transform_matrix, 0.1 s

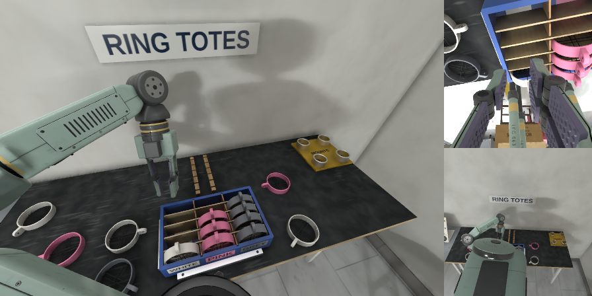R 534 62 185, -40 1 -92, -16 -99 6, 26. Base. Head -13 40. Camera 239 -19 547, 75 -17 -64, -22 -97 0
matrix: 0.903 -0.156 -0.400 0.534 -0.166 -0.986 0.011 0.062 -0.396 0.056 -0.917 0.185; gripper: 0.026
base: 0.000 0.000 0.000
head: -0.226 0.699

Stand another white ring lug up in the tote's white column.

matrix: 0.903 -0.156 -0.401 0.534 -0.165 -0.986 0.011 0.062 -0.397 0.056 -0.916 0.185
base: 0.000 0.003 0.000
